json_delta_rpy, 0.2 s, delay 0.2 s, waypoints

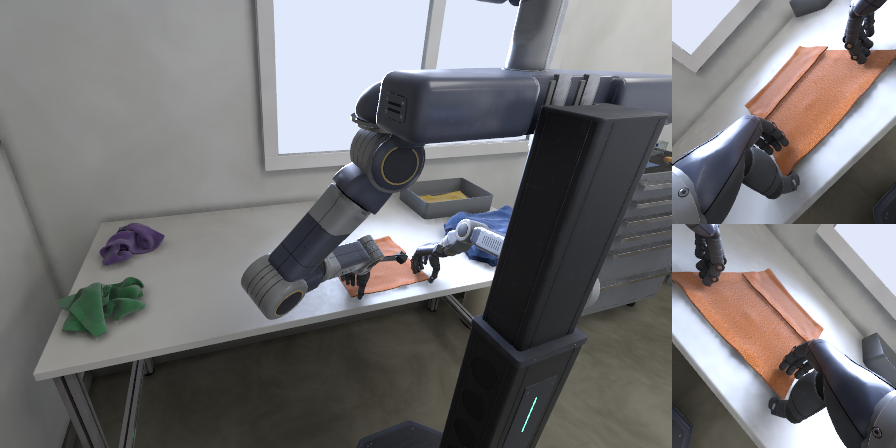R 338 -126 821, 4 1 -100, 96 26 4, 44, tips 15 17 124, 21 76 125, 4 76 125, -12 77 121, -28 79 110. L 340 104 822, 4 -1 -100, -96 27 -5, 44, tips 15 -17 124, 21 -76 125, 4 -77 126, -12 -77 121, -28 -79 109. Base. Camera -445 528 1491, 82 -36 -46, -38 -92 4

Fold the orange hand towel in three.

{"right": {"position": {"x": 0.0, "y": 0.0, "z": -4.0}, "thumb": {"thumb_x": 0.0, "thumb_y": 0.2, "thumb_z": -0.1}, "index": {"index_x": -0.1, "index_y": -0.3, "index_z": 0.1}, "middle": {"middle_x": 0.0, "middle_y": 0.1, "middle_z": 0.0}, "ring": {"ring_x": 0.1, "ring_y": -0.8, "ring_z": 0.0}, "little": {"little_x": 0.0, "little_y": -0.4, "little_z": 0.0}}, "left": {"position": {"x": 0.0, "y": 0.0, "z": -6.0}, "thumb": {"thumb_x": 0.2, "thumb_y": -0.3, "thumb_z": 0.3}, "index": {"index_x": 0.1, "index_y": 0.1, "index_z": 0.1}, "middle": {"middle_x": -0.1, "middle_y": 0.6, "middle_z": -0.9}, "ring": {"ring_x": 0.0, "ring_y": -0.1, "ring_z": 0.0}, "little": {"little_x": 0.1, "little_y": 0.3, "little_z": 0.0}}, "base": {"forward": 0.6, "left": 0.0, "turn_left": 0.0}}
